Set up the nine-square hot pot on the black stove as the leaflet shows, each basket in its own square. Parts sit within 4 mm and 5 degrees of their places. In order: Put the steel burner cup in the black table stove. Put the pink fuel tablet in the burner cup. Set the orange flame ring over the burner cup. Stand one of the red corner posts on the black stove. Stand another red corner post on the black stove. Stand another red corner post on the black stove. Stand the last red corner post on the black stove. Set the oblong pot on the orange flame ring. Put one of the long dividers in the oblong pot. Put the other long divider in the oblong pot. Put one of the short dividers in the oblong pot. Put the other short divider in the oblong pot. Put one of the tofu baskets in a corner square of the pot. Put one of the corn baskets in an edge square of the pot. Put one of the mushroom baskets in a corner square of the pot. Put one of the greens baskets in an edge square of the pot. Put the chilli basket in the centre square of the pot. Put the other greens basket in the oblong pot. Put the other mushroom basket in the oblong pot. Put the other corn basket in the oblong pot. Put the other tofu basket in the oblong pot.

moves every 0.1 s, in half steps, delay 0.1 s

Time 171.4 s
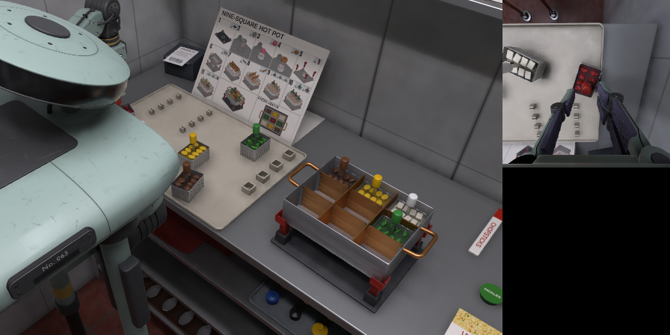C542 R406704561500600500423500563038e379666478

R500540500e494512498
R503522500e497502498
Re498500499
R500500500
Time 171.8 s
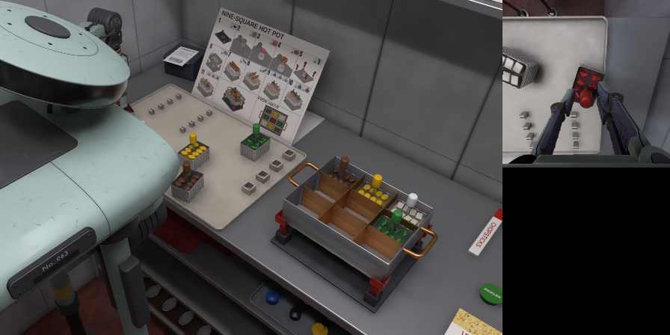C542 R406713561500600500423500563038e378669477

hold
R500500500500500500472
hold
hold
hold
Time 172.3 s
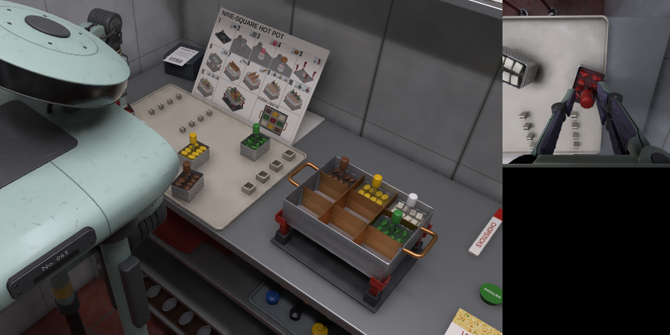C542 R406713561500600500423500563034e378670477

hold
hold
hold
hold
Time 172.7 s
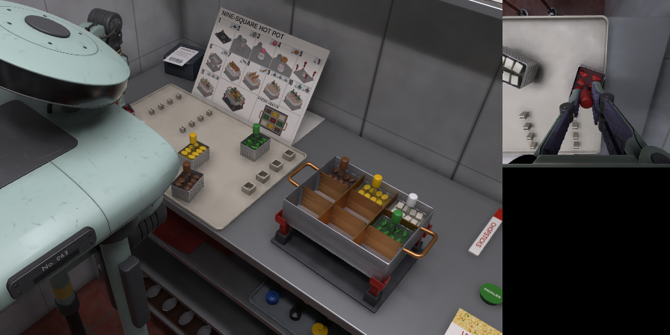C542 R406713561500600500423500564018e378670477

R500494500
R500468500
R501434498
R509398494499502502500e522446504
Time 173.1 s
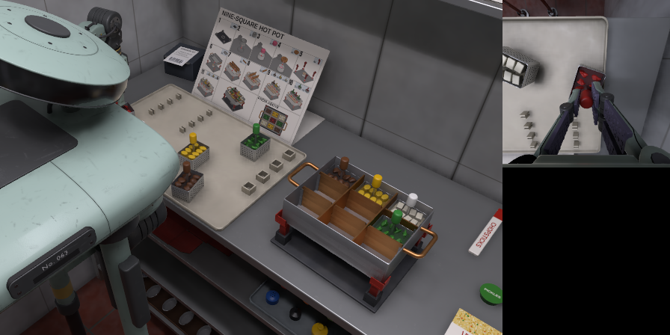C542 R406710561500600500423500563018e378669477

R524378485500506503500e526434499
R554390461502516501500e516444492
R584418438500524500500e507460488
R603454425498528499500e501476488
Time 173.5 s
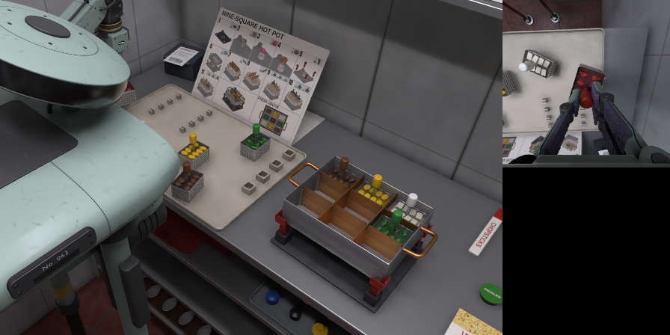C542 R411688557499600501426499568018e382657477

R612476419498530499500e500486493
R616486417498532499500e506490499
R615486416498534499500e514488508
R619486414498534499500e521488516
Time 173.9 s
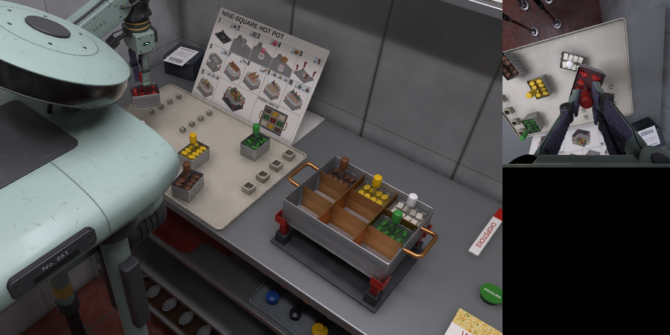C542 R434681541499600502442498582018e382653475

R615486416498532499500e529484521
R618486416498532499500e537482527
R618488416498534499500e547484535
R618488416497534500500e559490544
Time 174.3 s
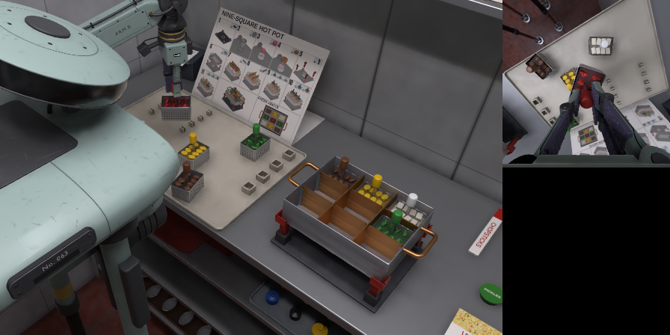C542 R459677524499600502463498593018e388649479

R618486416498532499500e567486545
R618486416498532499500e576480542
R617486413498534499500e588484546
R618486416498532499500e596484542
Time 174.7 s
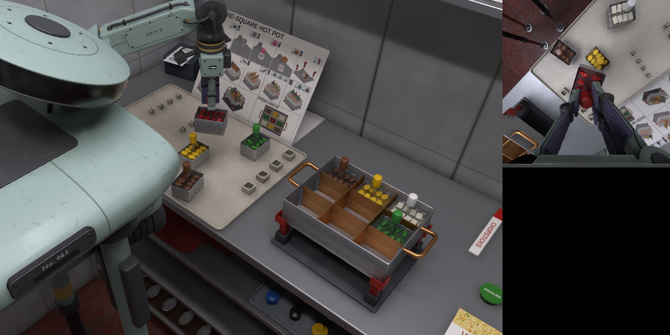C542 R484674507499600502486498599018e402645488

R616486417498532499500e605476530
R618486416498534499500e612470521
R615486416500532497500e619488524
R615486416500530497500e632500523
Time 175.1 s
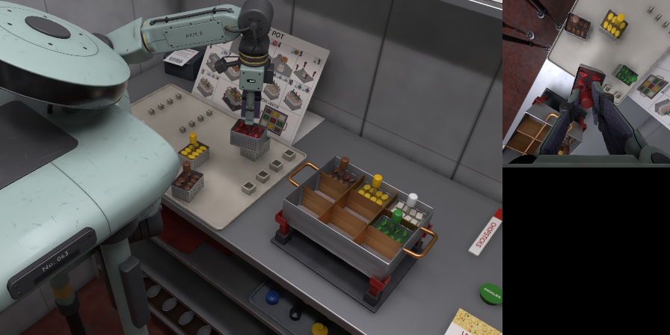C542 R508671489499600501511499599018e424640494

R618488416498530499500e634496507
R612490416498524499500e632492493
R613492412500520497500e637504487
R612494409500514497500
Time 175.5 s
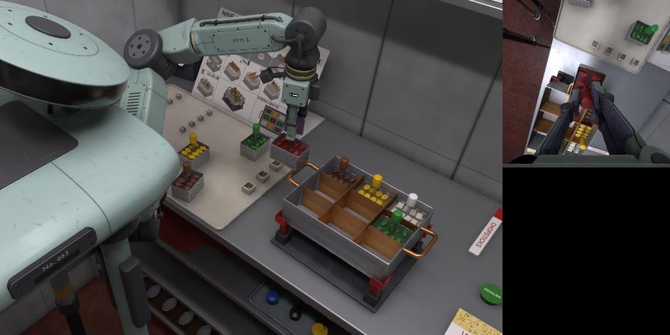C542 R532669472499600501531500595018e452639497

R611498408500508497500
R608498408e627508453
R600502412
R576512434
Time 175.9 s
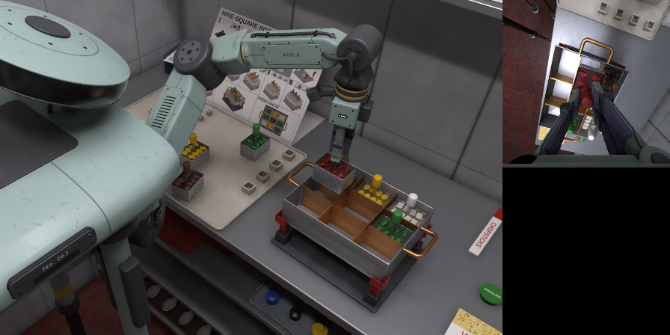C542 R556667453500600501538499593018e481639489

R547518460
R520514483
R508506496500500500500
hold
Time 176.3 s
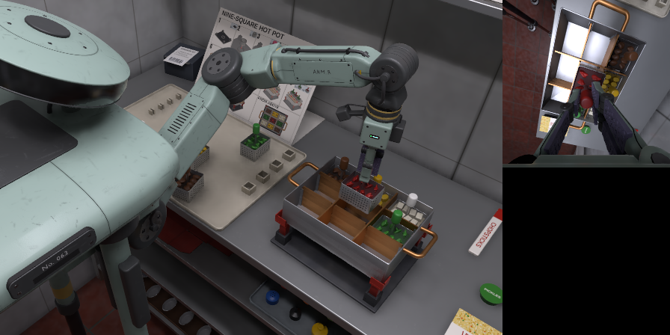C542 R567670443500600501537499593018e493641483

hold
R499510504
R502518507498502499500
R502526507
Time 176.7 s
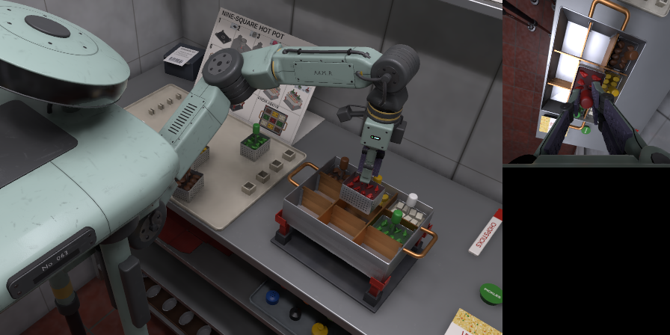C542 R568671443500600501538499593018e493641483

R500530503e496510509
R500542500e496514512
R500550500e496520515
R500558500e498524516
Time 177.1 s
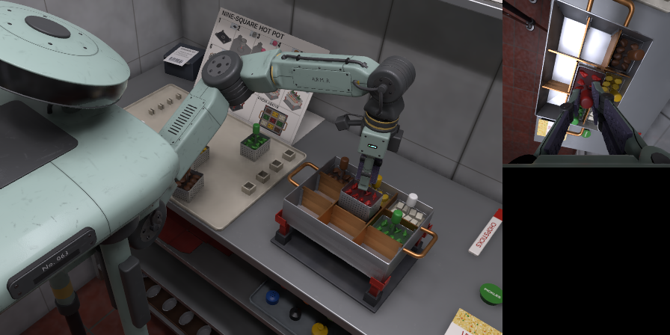C542 R568678444501600500538499592018e492644485

R500554500
R500540500
R499524502
R498512499
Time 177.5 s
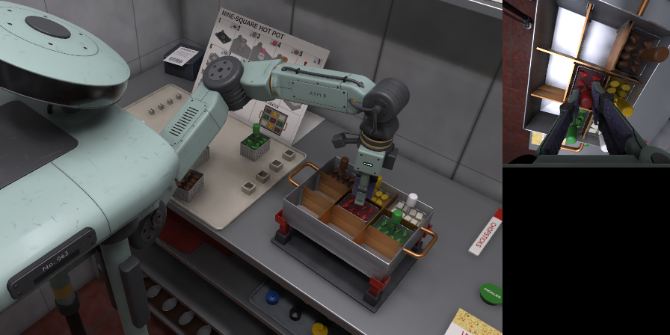C542 R568689444501600500538500592018e492649488

R500504500
hold
hold
R500500500500500500520
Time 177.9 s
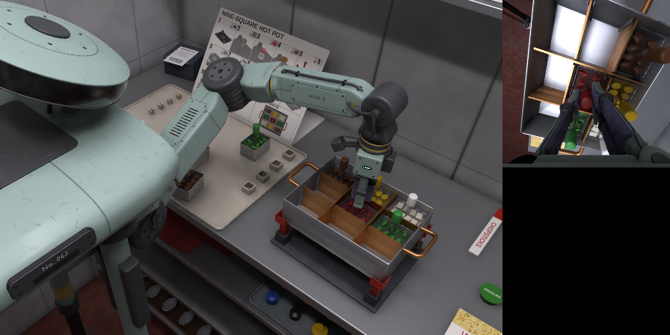C542 R568690444500600500538500592018e492650489

hold
hold
hold
hold
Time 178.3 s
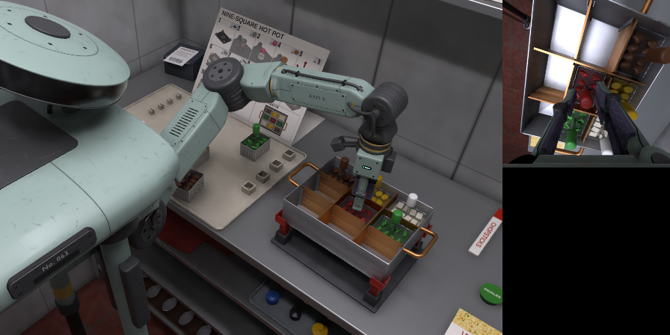C542 R568690444500600500538500592037e492650489

hold
R500486500
R500460500
R493432512e491468488
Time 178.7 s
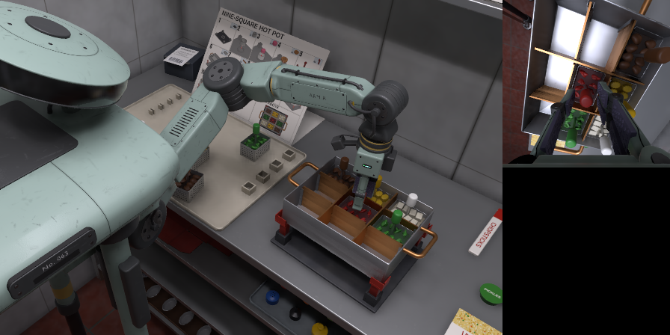C542 R568688444501600500538500592038e492650489

R479416532e475462494
R461436563e454476515
R444480588e432502541
R435516604e418522556
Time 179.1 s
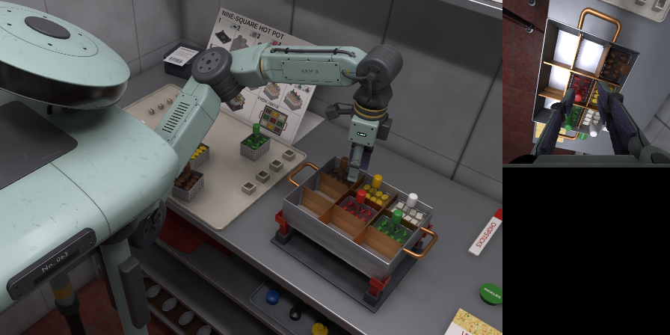C542 R562674453501600500538500592038e487644488

R432528611500502503500e412530554
R430528610e413532547
R430528610e413532540
R433526607e416532532
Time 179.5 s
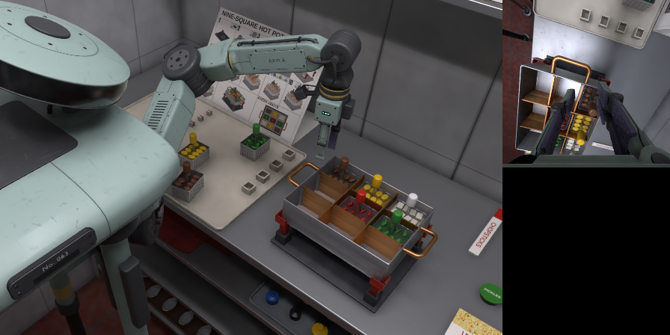C542 R547680476500600500539500592038e468649500

R433528607500502500500e410520523
R433528607e412504512
R432526609e417508508
R430526610502500501500e427522508
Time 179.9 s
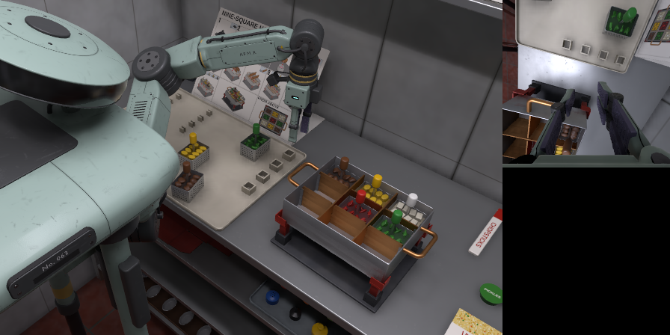C542 R533686498500600500540500592038e450654504

R430528610e432514501
R433528607e435498494
R433526607502502501500e442504494
R446526587e463516500
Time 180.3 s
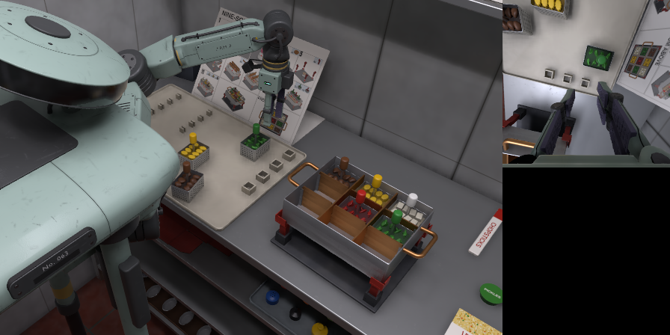C542 R518691521500600500540500592038e434656505

R465530557e476520502
R484522528e484512501
R496510509
hold
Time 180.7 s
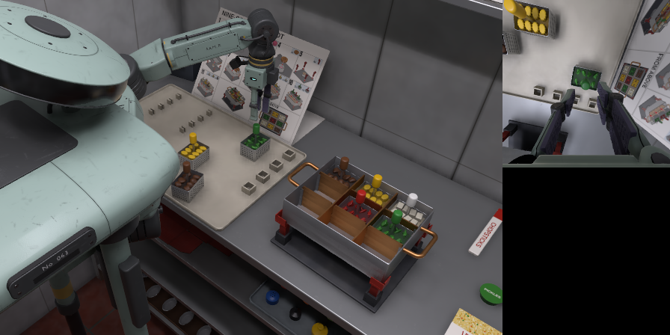C542 R511696532500600500541500591038e428660505

hold
R500500500
R498510499
R497530498
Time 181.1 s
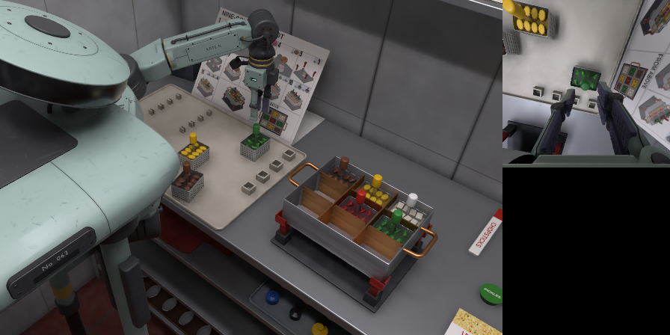C542 R511697532500600500541500591038e428660505

R498548499
R500558497
R500556497e488526503
R498550499e489520502
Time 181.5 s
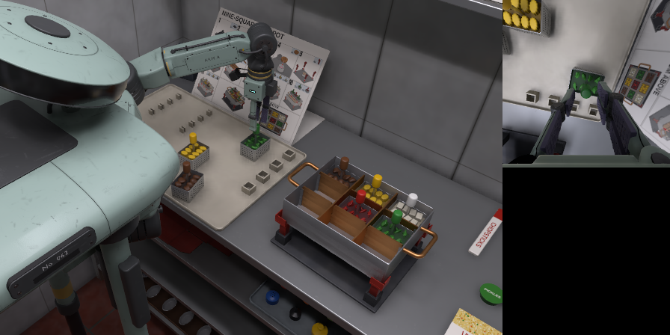C542 R511707531500600500541500591038e427665506

R499532502
R500514500
hold
hold
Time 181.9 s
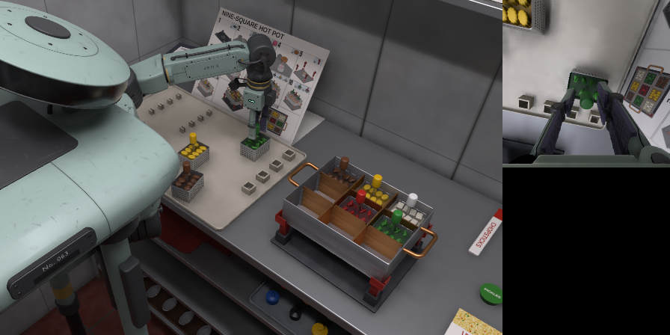C542 R510713531500600500541500591038e425668506

R502500501501502498472
hold
R500500500500500500500
hold
hold
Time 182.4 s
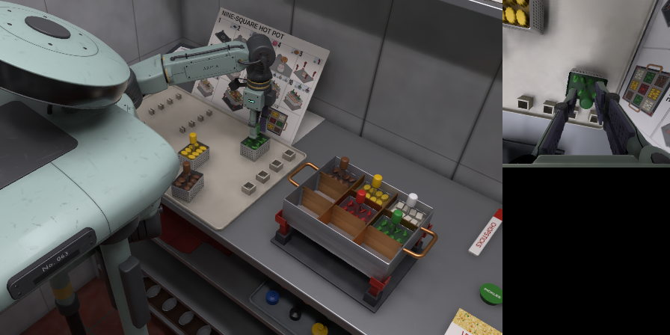C542 R511713531500600501542499591026e425668506

hold
hold
hold
R500484500
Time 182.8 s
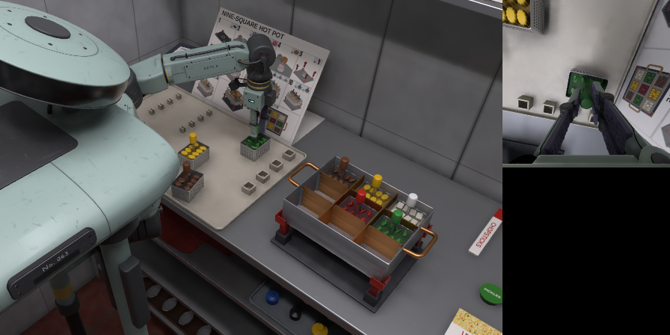C542 R511713531500600501541499591018e425668506

R500458500
R502426494500496500500e509460492
R505396484500488500500e512444487
R512388464500470500500e518434483
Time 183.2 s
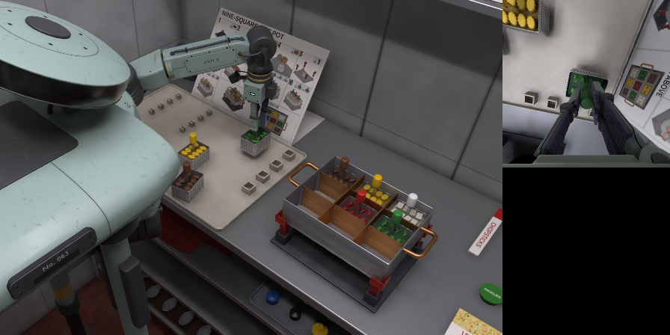C542 R511705531500600500540500591018e426664505

R518402439500450500500e516434479
R524426418500436500500e515436476
R528448409500428500500e513440475
R529462407498426499500
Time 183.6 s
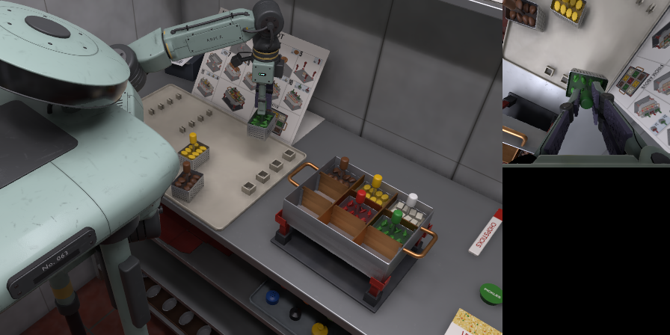C542 R514684519500600501509499600018e430650501

R528466409498426499500e522468487
R528466406497424500500e532482494
R529466404497424500500e538484496
R533466405500426500500e545484496
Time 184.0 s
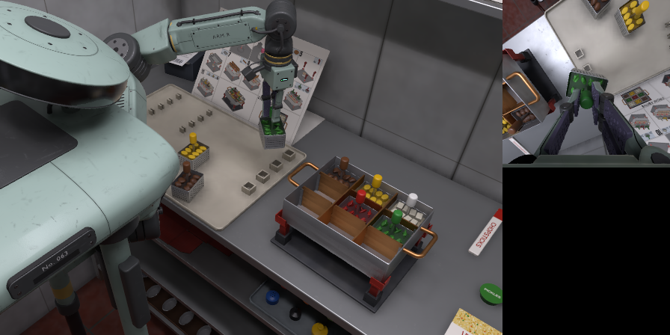C542 R521676500500600501456499590018e434642498

R540466400500428500500e560488497
R552472399497440500500e580498500
R571480398497456500500e598496493
R584488403500474500500e616504489
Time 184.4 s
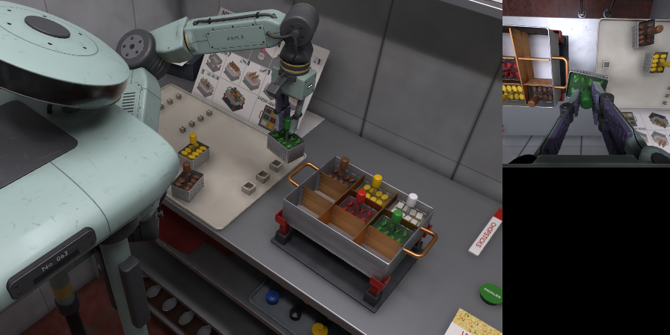C542 R529670479500600501418499558018e447639497

R588496411500488500500e613502479
R578504428e591498475
R552514454e552498481
R527516477
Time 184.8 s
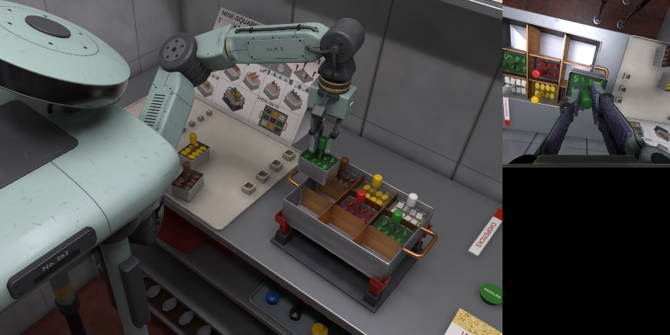C542 R547668461498600501412498547018e470639493

hold
R502502501
hold
hold
